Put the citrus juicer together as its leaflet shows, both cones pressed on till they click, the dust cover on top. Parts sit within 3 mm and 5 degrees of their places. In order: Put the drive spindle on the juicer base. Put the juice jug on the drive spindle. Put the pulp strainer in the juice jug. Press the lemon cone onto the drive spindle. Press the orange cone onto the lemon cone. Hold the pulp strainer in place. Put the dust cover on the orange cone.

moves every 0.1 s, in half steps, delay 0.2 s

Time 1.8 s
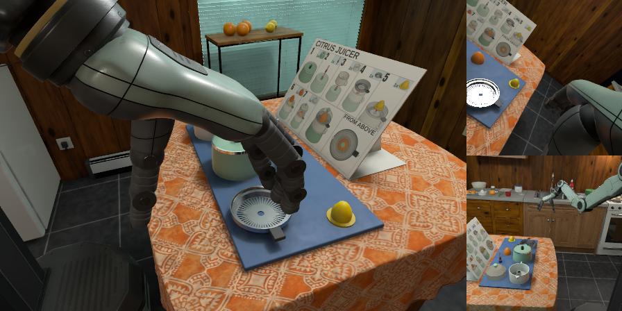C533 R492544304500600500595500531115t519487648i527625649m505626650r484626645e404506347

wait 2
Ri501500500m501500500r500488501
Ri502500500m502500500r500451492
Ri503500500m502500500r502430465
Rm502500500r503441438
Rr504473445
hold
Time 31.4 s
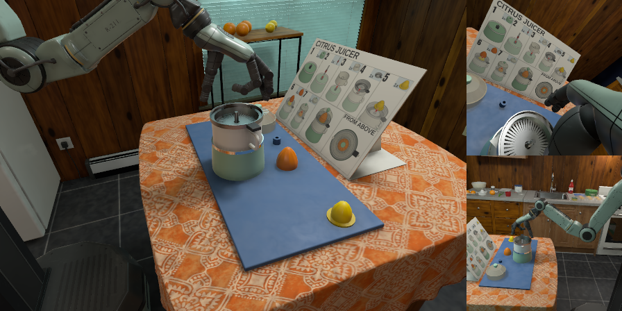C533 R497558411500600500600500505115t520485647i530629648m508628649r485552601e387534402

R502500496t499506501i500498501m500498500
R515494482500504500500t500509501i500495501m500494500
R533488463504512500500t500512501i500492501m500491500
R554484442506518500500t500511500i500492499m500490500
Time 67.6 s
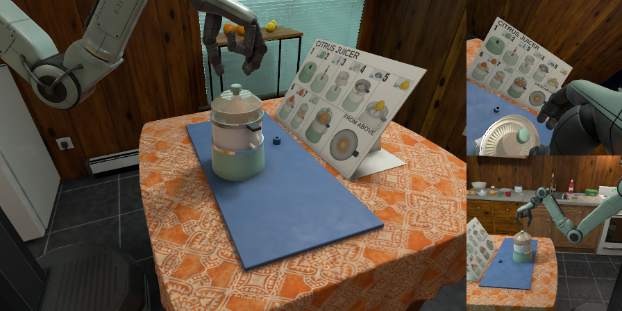C533 R496539404501600500599499514044t519524649i531587650m508587650r486550573e405543398

R486470420t500489500i500511500m500511500
R490474436t500489500i500511500m500511500
R493482456t500489500i500511500m500511500
R495490478t500489500i500511500m500511500
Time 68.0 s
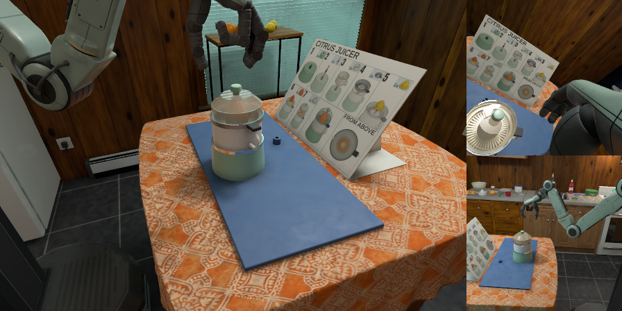C533 R493530385501600501599499514076t519508649i531603650m508603650r487549579e409539387

Rt500488500i500511500m500511500
Rt500489500i500511500m500511500
Rt501490499m500511500
Ri499504500m500508500
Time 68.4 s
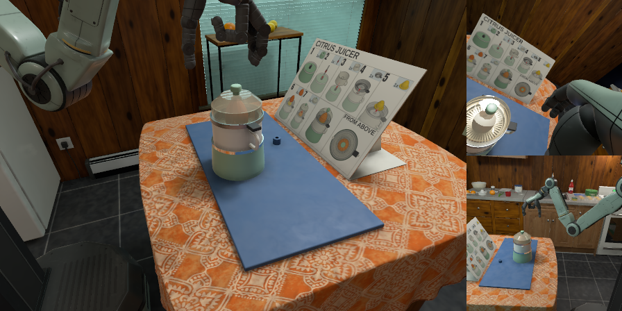C533 R492529382500600500599500514102t519495649i531616650m508616650r487549579e410538385

Ri500504499
Ri500503499m500502500
R500500500
hold
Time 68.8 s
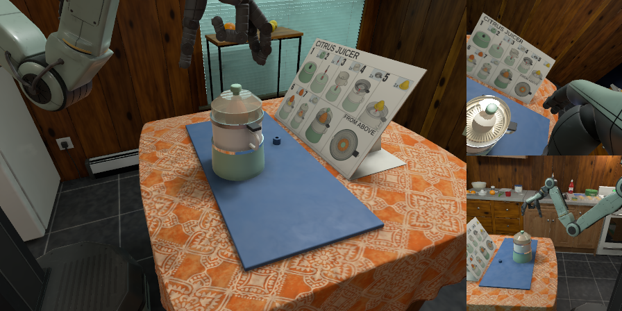C533 R492529382500600500599500514115t520487648i531624649m508625650r487549579e410538385

hold
hold
hold
hold
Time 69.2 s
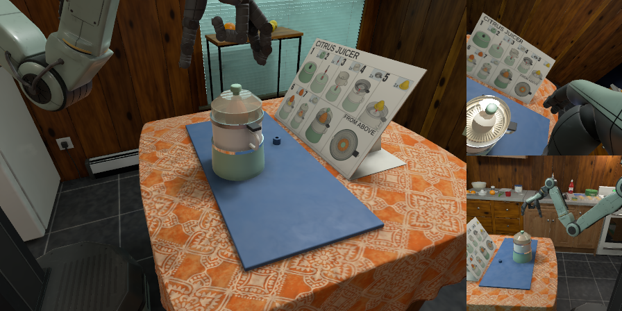C533 R492529382500600500599500514115t520487648i531625649m508626650r487549579e410538385

hold
hold
hold
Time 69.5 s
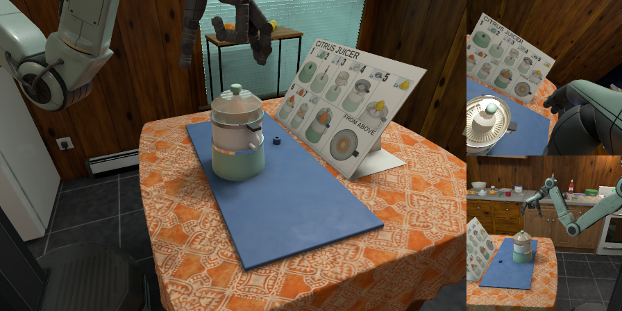C533 R492529382500600500599500514115t520487648i531625649m508626650r487549579e410538385

hold
hold
hold
hold
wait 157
done
